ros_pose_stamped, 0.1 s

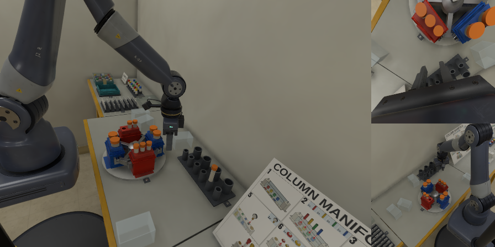R 464 -128 965, 4 -2 -100, 45 89 0, 33. Base. Camera 195 -583 1363, 50 70 -50, 85 -50 15
pose: {position: {x: 0.4636, y: -0.1276, z: 0.9653}, orientation: {x: 0.231, y: 0.973, z: -0.006, w: 0.025}}
gripper: {position: 0.0334}
base: {forward: 0.0000, left: 0.0000, turn_left: 0.000}

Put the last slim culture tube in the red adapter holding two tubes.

pose: {position: {x: 0.5023, y: -0.1689, z: 0.9618}, orientation: {x: 0.171, y: 0.985, z: -0.004, w: 0.020}}
base: {forward: 0.0000, left: 0.0001, turn_left: 0.000}
